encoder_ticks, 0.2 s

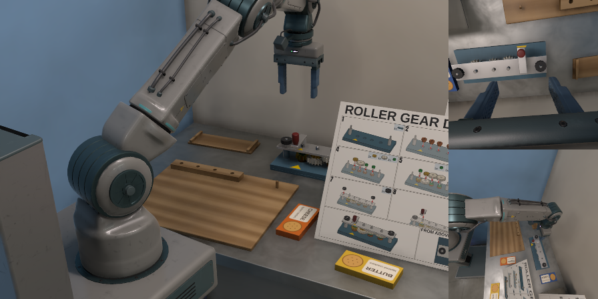R joints 17 48 33 65 -25 73 8, 696 2 223, 0 0 -100, -12 99 0, 70. Torso joints 595. Base. Camera -538 -693 765, 72 54 -44, 58 -81 -5
2238,2597,2425,2791,1758,2880,2138,70,595,0,0,2048

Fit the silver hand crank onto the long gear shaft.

done
